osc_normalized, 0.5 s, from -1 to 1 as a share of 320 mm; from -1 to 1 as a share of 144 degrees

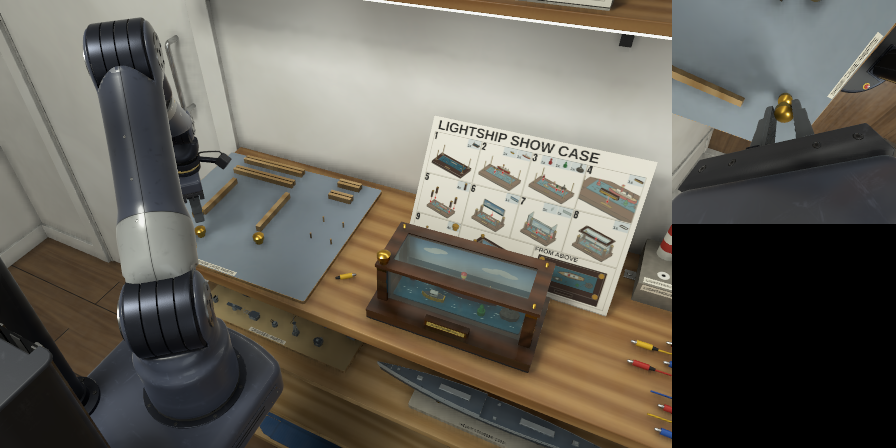R 426 303 77, -1 1 -100, -69 -72 0, 25. Base. Camera -259 -485 877, 64 40 -66, 48 -88 -6

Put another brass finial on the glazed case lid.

[0.003, -0.017, 0.073, -0.001, 0.000, 0.007, 1.00, 0.000, 0.000, 0.000]
